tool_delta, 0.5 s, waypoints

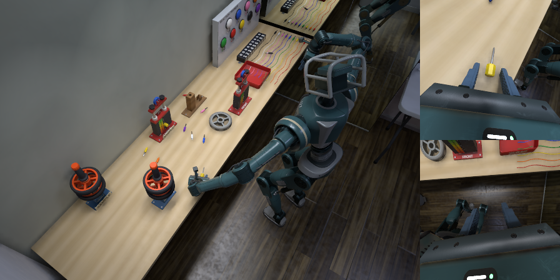R 531 1137 1368, -25 96 11, 39 -1 92, 50. L -66 1502 826, 13 67 73, 99 -1 -17, 46. Base. Camera 1521, -1 81 59, 100 1 0

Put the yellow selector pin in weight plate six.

R500500500 L499500500500500500463 B501500500
